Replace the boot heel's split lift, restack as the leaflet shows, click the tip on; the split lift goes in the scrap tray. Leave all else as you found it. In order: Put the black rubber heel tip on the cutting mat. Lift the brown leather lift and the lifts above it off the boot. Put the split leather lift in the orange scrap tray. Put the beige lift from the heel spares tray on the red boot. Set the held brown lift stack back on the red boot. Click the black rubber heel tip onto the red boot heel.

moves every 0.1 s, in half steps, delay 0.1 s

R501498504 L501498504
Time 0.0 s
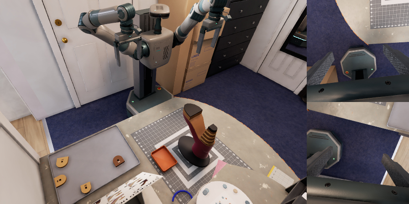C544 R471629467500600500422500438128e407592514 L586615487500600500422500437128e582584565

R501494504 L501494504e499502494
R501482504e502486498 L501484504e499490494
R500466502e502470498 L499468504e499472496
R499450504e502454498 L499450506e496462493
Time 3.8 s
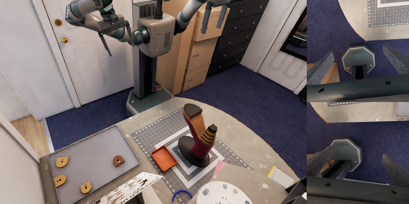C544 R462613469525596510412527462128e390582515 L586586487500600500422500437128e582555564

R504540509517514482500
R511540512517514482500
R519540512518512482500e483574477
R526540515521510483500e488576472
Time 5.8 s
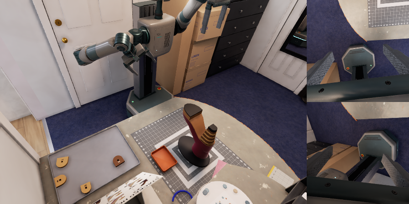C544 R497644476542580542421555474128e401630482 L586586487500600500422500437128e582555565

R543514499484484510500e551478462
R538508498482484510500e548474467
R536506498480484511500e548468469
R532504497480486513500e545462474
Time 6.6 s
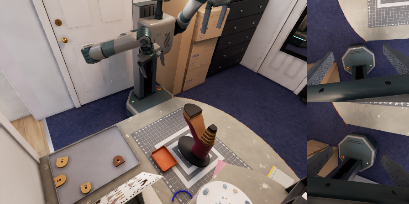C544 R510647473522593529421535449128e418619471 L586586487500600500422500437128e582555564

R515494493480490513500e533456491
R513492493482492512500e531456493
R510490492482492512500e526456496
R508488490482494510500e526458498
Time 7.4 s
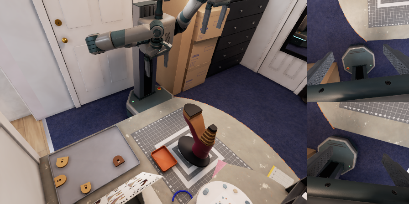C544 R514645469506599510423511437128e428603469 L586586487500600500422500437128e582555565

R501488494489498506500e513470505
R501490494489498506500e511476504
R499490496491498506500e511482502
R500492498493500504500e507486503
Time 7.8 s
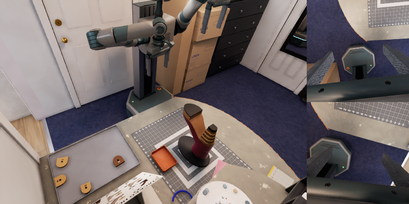C544 R514643468502600504424504435128e430597470 L586586487500600500422500437128e582555565

R500494498495500503500
R500494500
hold
hold
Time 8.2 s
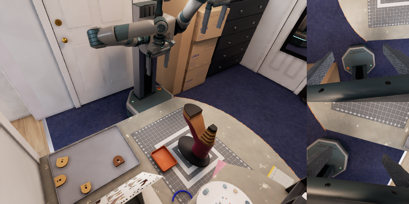C544 R513642467500600500424500435128e431595471 L586586487500600500422500437128e582555564

hold
hold
hold
R501498506
R501496506
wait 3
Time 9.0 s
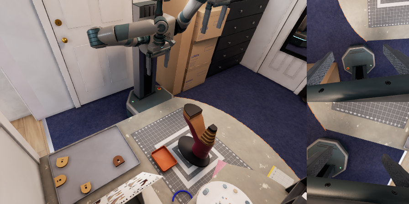C544 R514642467500600500424500435128e431595471 L586586487500600500422500437128e582555565

hold
Le507508492
Le514512491
hold
Le518516488
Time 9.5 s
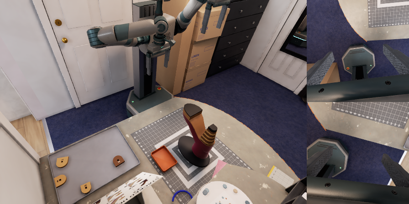C544 R514642467500600500424500435128e431595471 L586586487500600500422500437128e583555565

Le518518488
R499498504
Le510514488
hold
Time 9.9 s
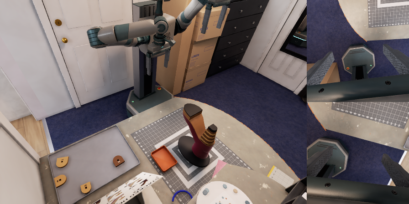C544 R514642467500600500424500435128e431595471 L586586487500600500422500437128e587557564

hold
hold
hold
B501499500
B505494499
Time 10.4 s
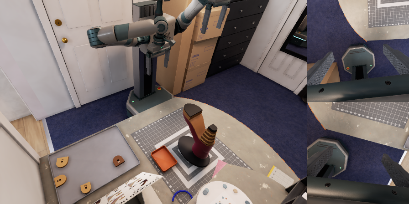C544 R513642467500600500424500435128e431595471 L586586487500600500422500437128e588557563

B511487497
B518479495
B524472493
B529465492
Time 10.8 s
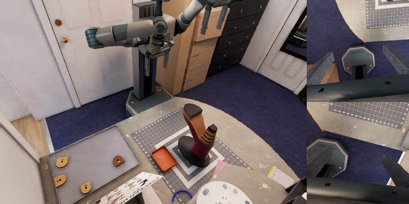C544 R511642462500600500424500436128e429595465 L584586481500600500422500438128e586558556

B534459491
B538454490
B541451488
B543448488
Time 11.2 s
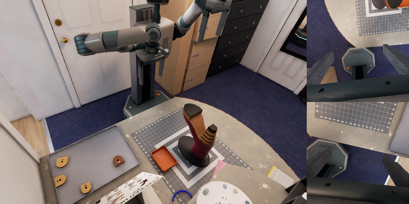C544 R503642439500600500422500438128e420595446 L576586457500600500420500440128e580558532

B544447488
B544447488
B543448487
B542450488
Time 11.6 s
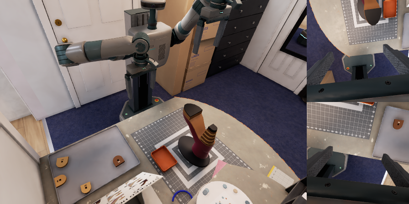C544 R490642411500600500420500440128e408595420 L564586426500600500418500443128e571557502

B539453489
B535458490
B530463491
B525469493
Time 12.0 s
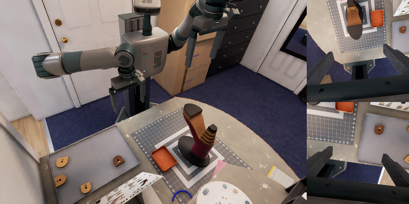C544 R479642388500600500418500443128e397594398 L553586401500600500416500446128e562557474

B520476495
B514484496
B507492498
hold
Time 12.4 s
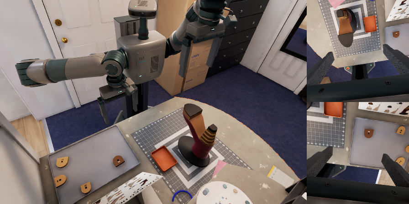C544 R471642373500600500417500444128e390594386 L545586384500600500415500447128e557557460

hold
hold
hold
hold
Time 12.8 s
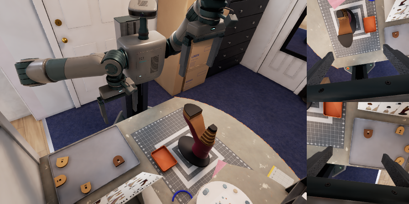C544 R471641373500600500417500445128e390594386 L545585384500600500415500447128e556557459

hold
hold
hold
R519496504500500500497 L515508511
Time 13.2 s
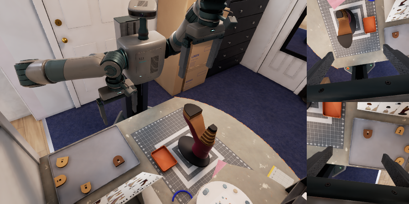C544 R471642372500600500417500445128e390595386 L545586383500600500415500447128e556557458

R543494501500500500490 L530520516500500500493
R580490499 L555536527
R608486499498500500492 L576548537500498500494
R625486501e612456471 L590556546
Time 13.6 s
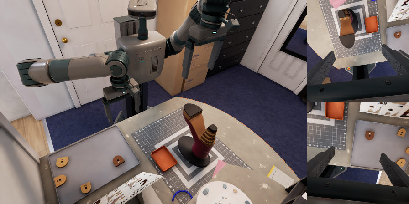C544 R475642372500600501417500445118e396592383 L548588384500600500415500447121e563555462

R633486499500500500492e622456475 L596562546498498500494e603492559
R633484499e627462480 L596562546e598500556
R635484499500500498492e630470486 L596564546500500500494e591508552
R635484499e633476489 L596562546e588516548
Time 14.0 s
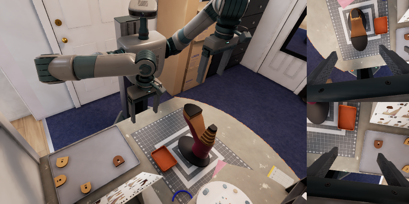C544 R500639371499600501417500445102e417584379 L566600392500600500416500446109e583552474

R637484498498500498493e635480497 L598564546500498500495e586520547
R637484498e638484502 L599564548e582524547
R637484498498500498492e639488508 L599564548500498500494e578528546
R635484499e638494514 L599564548e575530545
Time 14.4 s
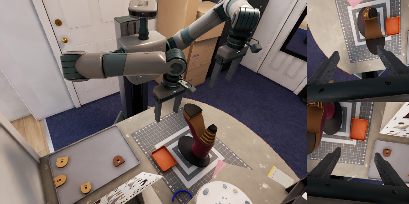C544 R525636370499600501417500445087e441580378 L583612400500600500416500446098e598555484

R635484497498500498492e640500520 L598564546500500500494e571534542
R635484497e644504530 L596564544
R633486497498500498493e647510537 L596562544500498500495e578556538
R629486498e647516545 L591558541
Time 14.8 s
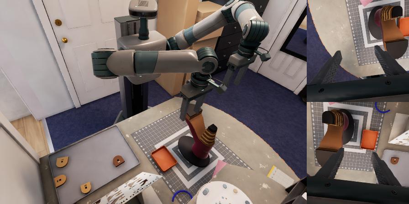C544 R549634370499600500417500445071e466579382 L601624408500600500416500446086e612560493

R622488498498500498496e643522554 L582554539
R604506498 L562540529
R580524499 L540528522
R545538498 L519512510
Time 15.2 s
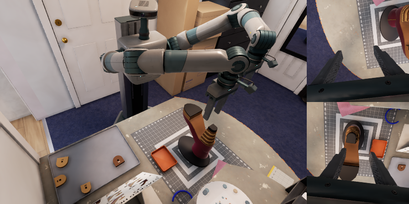C544 R572633369499600500417499445060e491582391 L617634415500600500417499445081e623568500

R518540498
R502526498
R496512499
hold
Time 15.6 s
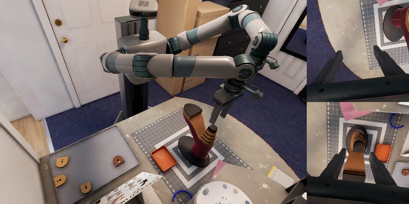C544 R578639369499600500417499445060e497586392 L620636416500600500417500445081e625570502

hold
hold
hold
hold
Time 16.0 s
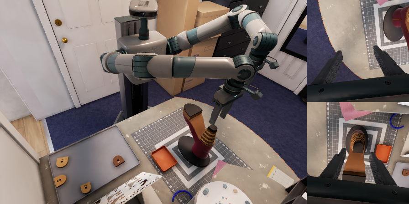C544 R578640369500600499417499445060e497586392 L620636416500600500417500445081e625570502

R494498499 L494496501
R491498498 L492496502
hold
L494496501
hold
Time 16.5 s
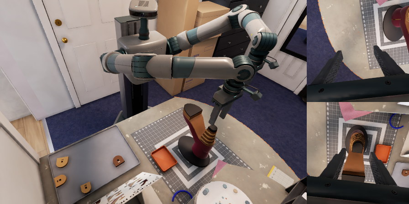C544 R578640369500600499417499445060e496586391 L619636416500600500417500445081e624570502

hold
hold
R498516500
R498536502502498500500
R498556502
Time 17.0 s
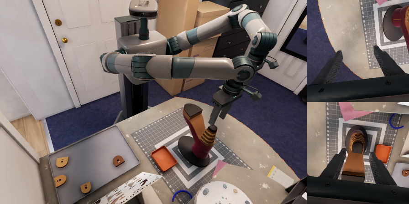C544 R578641368500600499417500445060e496587391 L619636416500600500417500445081e624570502

R498562500
R498558500
R496546501
R497528503
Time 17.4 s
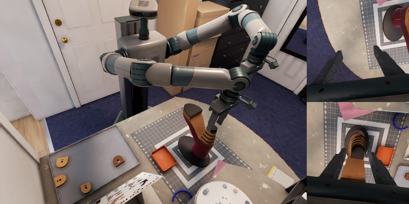C544 R578652368500600500417500444060e495591388 L619636416500600500417500445081e624570502

hold
hold
R498498500500500500460
R498498500500500500460
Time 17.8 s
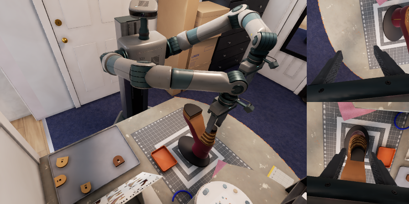C544 R578655369500600500417500444059e495593387 L619636416500600500417500445081e624570502

R496498501500500500460
R496498501500500498490
R496498501500500498490
R496498501500500500490
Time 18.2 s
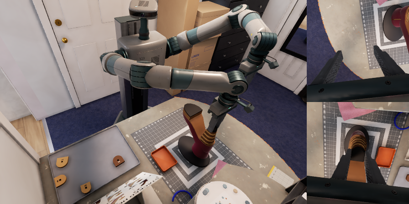C544 R578655368500600500417500444033e495593387 L619636416500600500417500445081e624570502

hold
hold
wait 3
R497486503
R497474503
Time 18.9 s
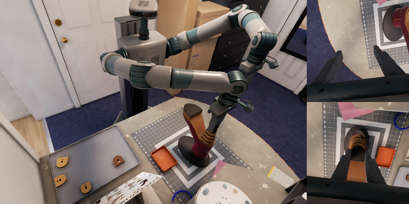C544 R578655368500600500417500444033e495593387 L619636416500600500417500445081e624570502

R497458503
R494440501500500498500
R484420503
R468424505e483462508
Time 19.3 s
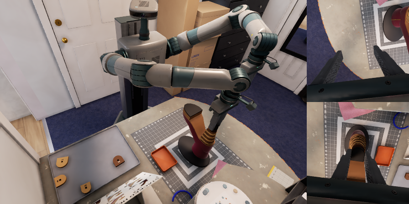C544 R578648368500600501417500444033e495592388 L619636416500600500417500445081e624570502

R440456505e450468486
R413478505e413472470 L497502495
R385494509e384478456 L486502485
R368498513e369484455 L472500473
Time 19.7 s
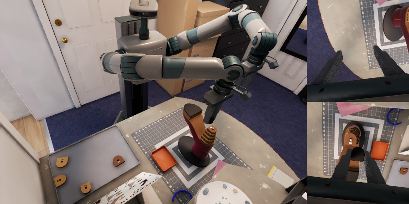C544 R570641369500600500417500444033e486584386 L619636416500600500417500445081e624570501

R360500517e364490460 L453500453
R359510519e366498468 L438504434
R367530521e373510473 L424508416
R379554527e386522474 L419508409
